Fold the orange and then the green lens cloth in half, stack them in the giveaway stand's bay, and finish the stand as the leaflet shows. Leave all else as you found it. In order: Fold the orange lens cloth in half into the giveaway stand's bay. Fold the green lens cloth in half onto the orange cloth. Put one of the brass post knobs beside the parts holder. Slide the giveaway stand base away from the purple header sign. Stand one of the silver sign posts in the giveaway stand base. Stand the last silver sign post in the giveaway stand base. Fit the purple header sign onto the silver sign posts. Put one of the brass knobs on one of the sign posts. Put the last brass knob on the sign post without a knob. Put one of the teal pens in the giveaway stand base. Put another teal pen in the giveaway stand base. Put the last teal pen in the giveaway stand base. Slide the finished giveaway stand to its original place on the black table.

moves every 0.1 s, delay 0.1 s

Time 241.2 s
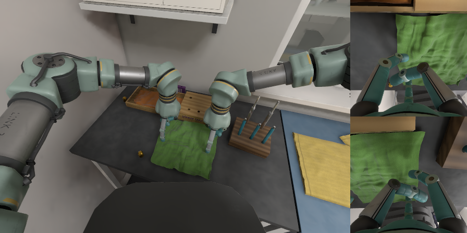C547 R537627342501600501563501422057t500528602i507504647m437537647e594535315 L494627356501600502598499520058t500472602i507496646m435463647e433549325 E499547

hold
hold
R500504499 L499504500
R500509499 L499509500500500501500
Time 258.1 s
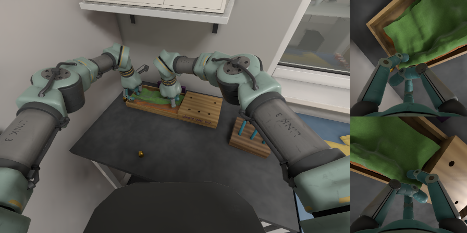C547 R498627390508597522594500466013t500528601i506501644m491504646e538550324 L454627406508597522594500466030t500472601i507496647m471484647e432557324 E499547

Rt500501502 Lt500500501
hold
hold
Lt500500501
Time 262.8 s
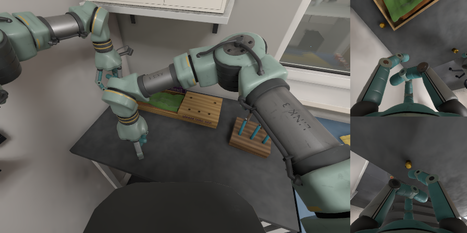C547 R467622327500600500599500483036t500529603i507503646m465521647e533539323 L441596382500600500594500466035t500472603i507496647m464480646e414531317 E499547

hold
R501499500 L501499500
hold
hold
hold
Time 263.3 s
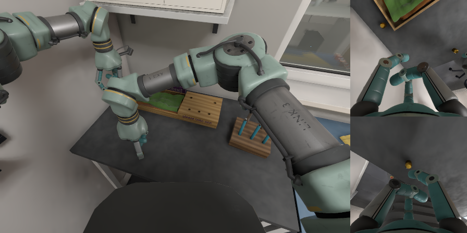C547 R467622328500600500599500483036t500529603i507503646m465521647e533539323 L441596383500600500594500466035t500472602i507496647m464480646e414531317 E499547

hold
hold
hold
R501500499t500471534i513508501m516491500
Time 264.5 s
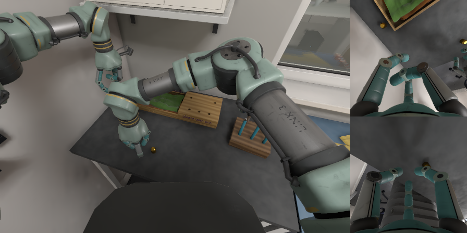C547 R467626328500600500599500483029t500477646i520511647m480512647e533541323 L441596383500600500594500466035t500472602i507496647m464480646e414531317 E499547

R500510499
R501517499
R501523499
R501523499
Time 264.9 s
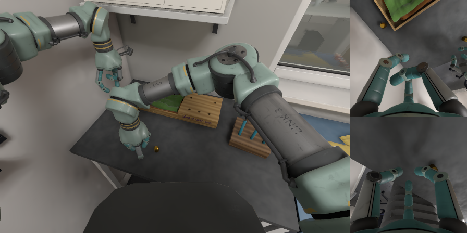C547 R467630328500600500599500483029t500477646i520511647m480512647e532544323 L441596383500600500594500466035t500472603i507496647m464480646e414531317 E499547

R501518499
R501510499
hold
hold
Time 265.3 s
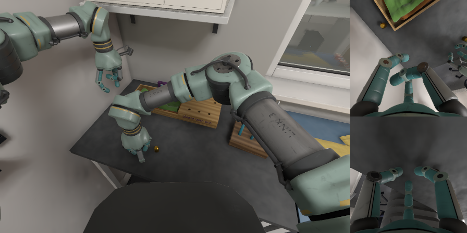C547 R467636328500600500599500483029t500477646i520511647m480512647e531549323 L441596383500600500594500466035t500472602i507496647m464480646e414531317 E499547

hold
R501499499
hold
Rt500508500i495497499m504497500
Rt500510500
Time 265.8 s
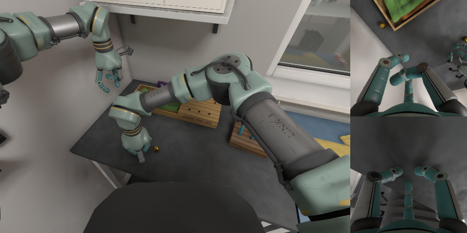C547 R467636328500600500599500483029t500477646i520511647m480511647e531549323 L441596383500600500594500466035t500472602i507496647m464480646e414531317 E499547

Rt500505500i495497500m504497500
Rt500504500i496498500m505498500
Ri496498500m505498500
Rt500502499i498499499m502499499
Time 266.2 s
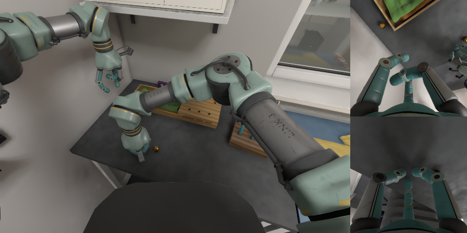C547 R467636328500600500599500483015t500486647i514508647m486508647e531549323 L441596383500600500594500466035t500472603i507496647m464480646e414531317 E499547

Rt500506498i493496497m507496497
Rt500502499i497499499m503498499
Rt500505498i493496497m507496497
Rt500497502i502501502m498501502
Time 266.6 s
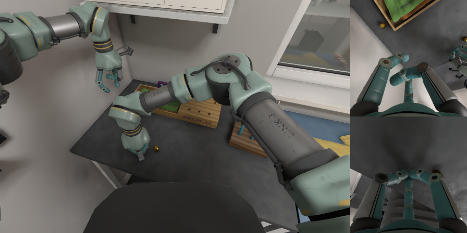C547 R467636328500600500599500483005t500490645i509505645m491506645e531549323 L441596383500600500594500466035t500472602i507496647m464480646e414531317 E499547

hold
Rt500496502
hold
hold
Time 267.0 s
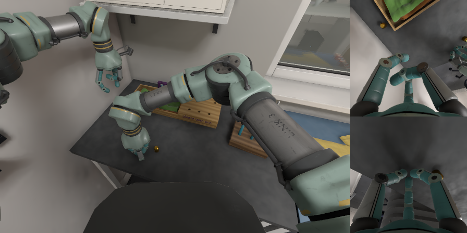C547 R467636328500600500599500483010t500487647i511506647m489507647e531549323 L441596383500600500594500466035t500472603i507496647m464480646e414531317 E499547

R501494499t500497500i503502500m497502500
R501488499t500488500i511506500m489506500
R503479500t500485500i513508500m487507500
R506474501m489506500
R514474503
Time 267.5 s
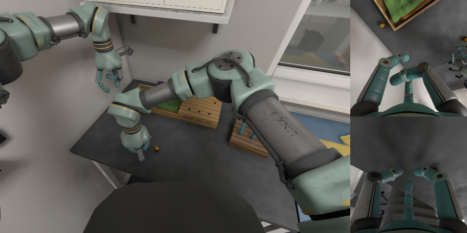C547 R467632328500600500599500483032t500475647i521512647m479512647e532547323 L441596383500600500594500466035t500472602i507496647m464480646e414531317 E499547

R523478506
R532485510
R536491511
R532495510
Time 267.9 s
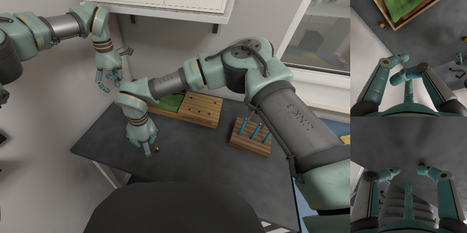C547 R474626330500600500599500483041t500471647i524514647m475514647e538542324 L441596383500600500594500466035t500472602i507496647m464480646e414531317 E499547

R525497507
R515498504
hold
hold
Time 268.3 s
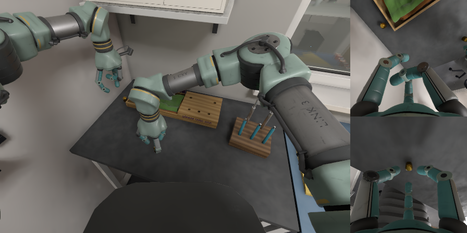C547 R482625333500600500599500483041t500471647i524514647m475514647e546540325 L441596383500600500594500466035t500472603i507496647m464480646e414531317 E499547

hold
R501503499t500505500i496497500m504498500
R500510500t500504499i496498499m504498499
R499520500t500507498i491495497m509495497
R499526500t500502499i498499499m502499499
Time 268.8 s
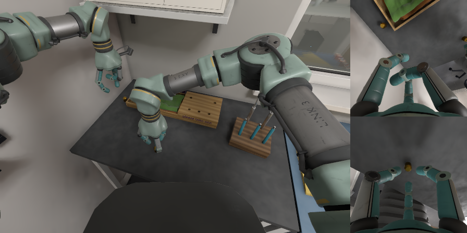C547 R482627333500600500599500483035t500475647i522513647m478513647e547541325 L441596383500600500594500466035t500472602i507496647m464480646e414531317 E499547

R500525500t500505499i494496498m506497498
R501520499t500500501i502501502m498501502
R501511499t500502499i497498499m503498499
Rt500498501i503502502m497501502
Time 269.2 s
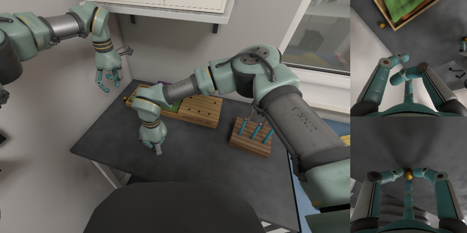C547 R481635333500600500599500483024t500479646i517510645m483510645e545546325 L441596383500600500594500466035t500472603i507496647m464480646e414531317 E499547

Ri502501501m498501501
hold
hold
hold
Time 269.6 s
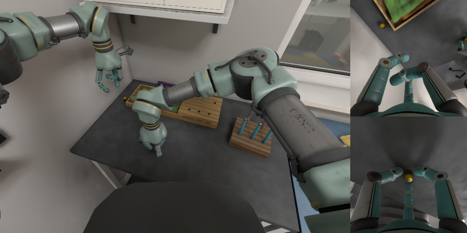C547 R481636333500600500599500483029t500477646i519511647m480511647e545548325 L441596383500600500594500466035t500472602i507496647m464480646e414531317 E499547

Rt500508500i496497500m504498500
Rt500510500
Rt500505500i495497500m504497500
Rt500504500i495498500m505497500
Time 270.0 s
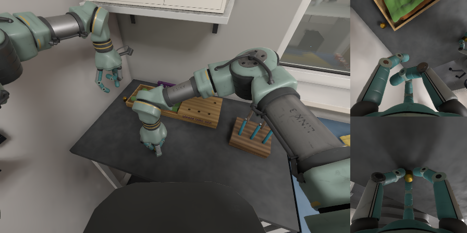C547 R481636333500600500599500483020t500485647i516509647m483510647e545548325 L441596383500600500594500466035t500472602i507496647m464480646e414531317 E499547

Ri495498500
Rt500501499i498499499m502499499
Rt500505497i493496496m507496496
Rt500510495i488493493m513493493
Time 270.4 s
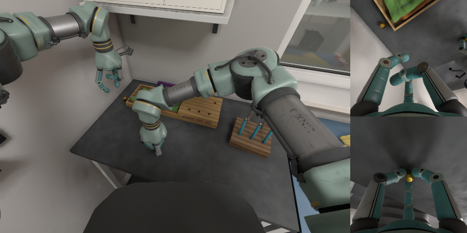C547 R481636333500600500599500483016t500485647i514508647m485509647e545547325 L441596383500600500594500466035t500472603i507496647m464480646e414531317 E499547

Ri488493493m513493493
Rt500507497i491495495m510494495
Rm510494494
hold
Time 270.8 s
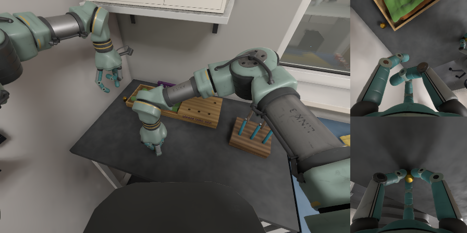C547 R481636333500600500599500483014t500487646i513507646m485509647e545548325 L441596383500600500594500466035t500472602i507496647m464480646e414531317 E499547

hold
hold
R501493499
R501487499500499500500
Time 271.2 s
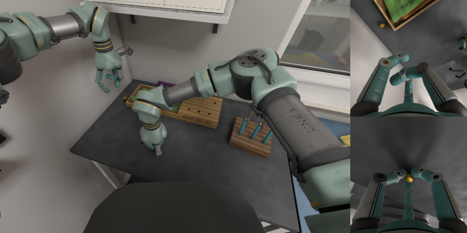C547 R481636333500600500599500483014t500487646i513507646m485509646e545548325 L441596383500600500594500466035t500472603i507496647m464480646e414531317 E499547

R503477499
R506471498500498500500i490496495m510493495
R517471496500494500500
R530475493500488500500
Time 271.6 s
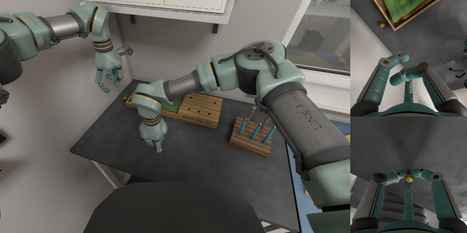C547 R482629333500600500599500485014t500487646i513507646m485508646e546543325 L441596383500600500594500466035t500472602i507496647m464480646e414531317 E499547

R546484490500482500500t500508496m511493494
R558492489499477500500t500509496i488495494m513493494
R566497488499475500500t500510495i487494493m514492492
R568500487499473500500i486493492m515491492
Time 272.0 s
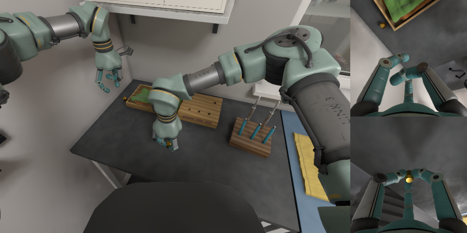C547 R497625331500600500600500505014t500487646i513507646m485508646e558537325 L441596383500600500594500466035t500472603i507496647m464480646e414531317 E499547

R569500486500473500500t500506497i491495495m510493495
R569500486500473500500
R569500486500473500500
R569499486499473500500i491496496
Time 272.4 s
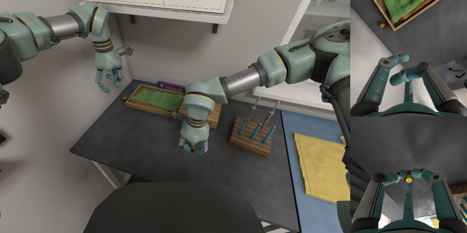C547 R519625326500600500594500535014t500487646i513507646m485508646e579533321 L441596383500600500594500467035t500472602i507496647m464480646e414531317 E499547

R568500486499473500500
R567500486499473500500t500508496i490496495m512494494e560501468
R564502487500474500500e560508465
R558505487500476500500e555518465
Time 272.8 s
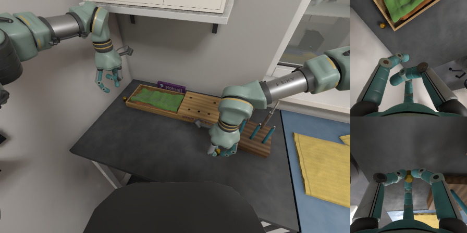C547 R541625322499600500579501562014t500487646i513507646m485508646e599531311 L441596383500600500594500466035t500472602i507496647m464480646e414532317 E499547

R545513490500482499500t500508496i489494494m513492493e543521473
R531520493500487499500t500506497i491495495m511494494e527527483
R516523496e515526493
R506523498e505525500
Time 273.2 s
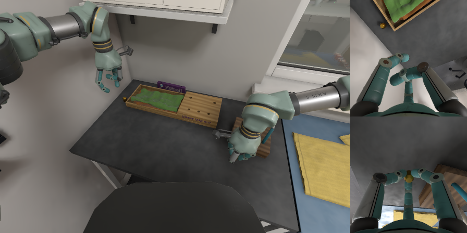C547 R555629318500600500564501577014t500487646i513507646m485508646e614536301 L440594381500600500594500467035t500472603i507496647m464480646e413530316 E499547

R501517499t500507497
R500511499
hold
hold
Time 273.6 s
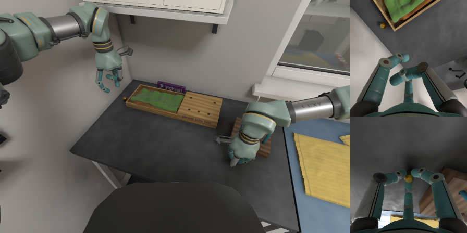C547 R557635318500600499563500578014t500487646i513507646m485508646e616542300 L441594381500600500594500467035t500472602i507496647m464480646e414530315 E499547

hold
hold
hold
hold
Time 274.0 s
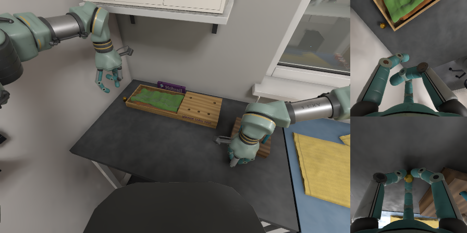C547 R557635318500600500563500578014t500487646i513507646m485508646e616543301 L441594381500600500594500467035t500472603i507496647m464480646e413530316 E499547

R498499499
hold
hold
hold
hold
